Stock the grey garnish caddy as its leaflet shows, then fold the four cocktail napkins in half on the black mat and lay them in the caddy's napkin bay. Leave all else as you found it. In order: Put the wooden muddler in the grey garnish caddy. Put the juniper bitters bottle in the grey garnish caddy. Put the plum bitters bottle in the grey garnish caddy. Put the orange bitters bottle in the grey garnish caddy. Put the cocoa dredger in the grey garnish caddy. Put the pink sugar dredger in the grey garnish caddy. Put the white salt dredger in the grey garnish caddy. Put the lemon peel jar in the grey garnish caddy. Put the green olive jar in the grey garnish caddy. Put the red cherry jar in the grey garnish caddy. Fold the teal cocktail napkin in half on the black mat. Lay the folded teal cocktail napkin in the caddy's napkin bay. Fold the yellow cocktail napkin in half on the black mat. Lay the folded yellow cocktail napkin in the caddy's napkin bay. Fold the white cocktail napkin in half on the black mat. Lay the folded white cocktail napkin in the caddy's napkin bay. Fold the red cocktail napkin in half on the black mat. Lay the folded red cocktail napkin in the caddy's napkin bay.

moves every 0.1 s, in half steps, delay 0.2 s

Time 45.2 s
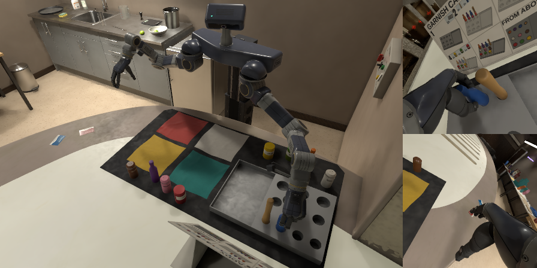C543 R384685562500600500432500426096t515488623i521606624m504606625r487607622l472604602e422689632 L574724370499600501528499596030t515478624i524432626m507433625r490457555l478458551e603697465

L502510502
L502510502
L499508504
L499508504
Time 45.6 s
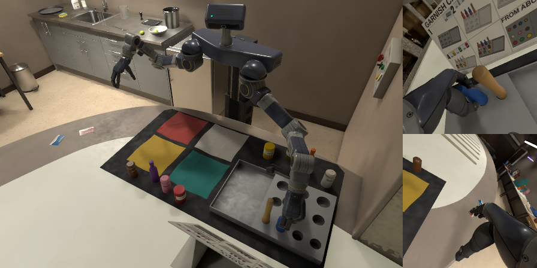C543 R384685562500600500432500426096t515488623i521606624m504606625r487607622l472604602e422689632 L575726370499600501528499596031t516478625i523432626m507433625r490457555l478458551e602699465

L502508502
L502508502
hold
L502498500
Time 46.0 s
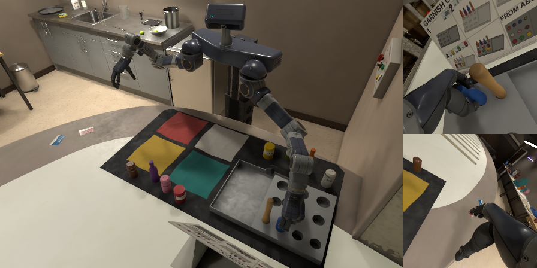C543 R384685562500600500432500426096t515488623i521606624m504606625r487607622l472604602e422689632 L574727370499600501528500596031t516478625i523432626m507434625r490457555l478458551e602700466

hold
hold
hold
hold
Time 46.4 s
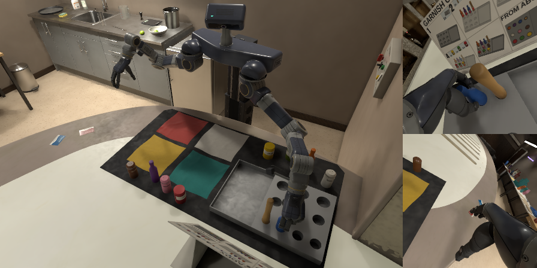C543 R384685562500600500432500426096t515488623i521606624m504606625r487607622l472604602e422689632 L574727370499600501528499596031t516478625i523432626m507434625r490457555l478458551e602699465

hold
L500500502t500484496i499509497m500506498
Lt500494499i500503499m500502499
L502500502t500501500i500499500m500499500
Lt500502500i500498500m500498500
Lt500503500i499497500m500497500
Lt500504500i499496500m500496500
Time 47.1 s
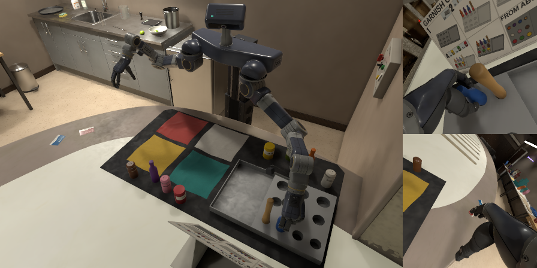C543 R384685562500600500432500426096t515488623i521606624m504606625r487607622l472604602e422689632 L574727370499600501528499596034t516480625i523431626m507432625r490457555l478458551e602700466

Lt500510500i500488500m500487500r500502504l501501504
Lt499509500i501487500m500486500r500501503l500501503
Lr500502506l501502505
Lr500501504l500501503
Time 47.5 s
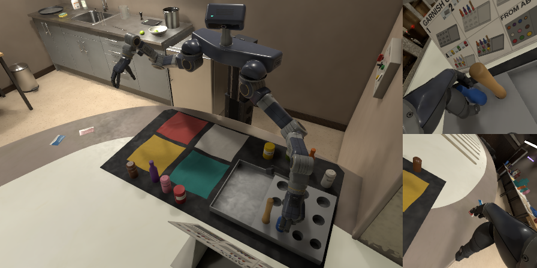C543 R384685562500600500432500426096t515488623i521606624m504606625r487607622l472604602e422689632 L575728370499600501528499596055t516489625i523419626m507420625r490459558l478459553e602700466

hold
Lm500499500r500500502l500500502
Lr500500502
Lt500499500r500500502l501500502
Lr500500502
Lr500500502l501500501
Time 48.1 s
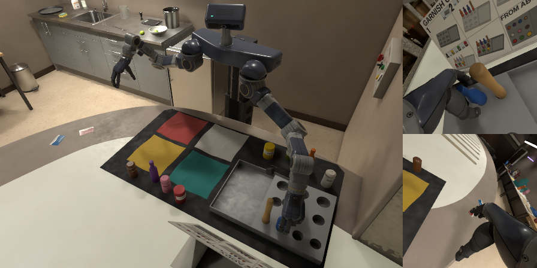C543 R384685562500600500432500426096t515488623i521606624m504606625r487607622l472604602e422689632 L575728370499600501528499596061t515491625i524415626m507415625r490460565l479461558e602700466

Ll500500501
L500496502
L500484502
L500466502
L502446502
L502430502
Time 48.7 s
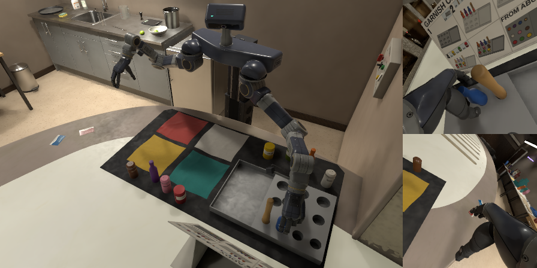C543 R384685562500600500432500426096t515488623i521606624m504606625r487607622l472604602e422689632 L574724370499600501528499596061t515491625i524415626m507415625r490460566l478461559e602698465

L500416502
L500410502e504444480
L499408504
L493412507
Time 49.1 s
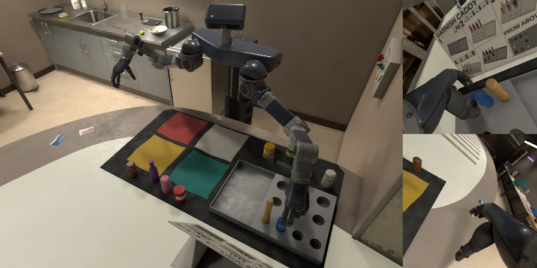C543 R384685562500600500432500426096t515488623i521606624m504606625r487607622l472604602e422689632 L574710370499600501528499596061t515491625i524415626m507415625r490460566l478461559e602692462

L466436520500504500500
L439464533500508500500
L424486539500512500500
L419498540500512500500e491512496
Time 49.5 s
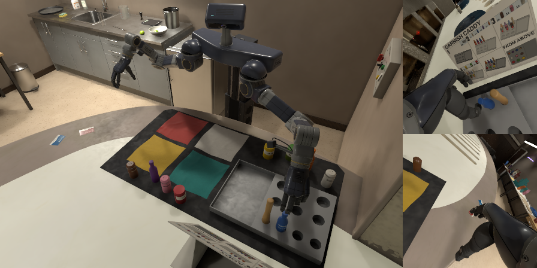C543 R384685562500600500432500426096t515488623i521606624m504606625r487607622l472604602e422689632 L567693374499600501531499595061t515491625i524415626m507415625r490460566l478461559e602682458

L419504542500510500500e491512496
L419504542500510500500e487510493
L419502542500512500500e481510490
L419504542502512500500e478508488
